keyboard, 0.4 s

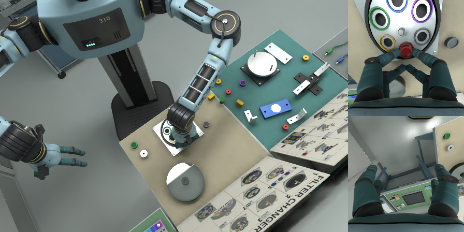R -423 761 189, 0 100 0, 96 0 28, 112, tips 19 -66 131, 19 66 131, -19 66 131, -19 -66 131. L -52 951 323, 0 100 0, 90 0 43, 21, tips 19 19 131, 19 -18 131, -19 -7 127, -19 7 127. Base. Camera 995, -9 91 40, 100 10 0

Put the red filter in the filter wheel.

L> z11 thumb 0 9 0 index 0 -10 1 middle 0 -7 0 ring 0 7 0
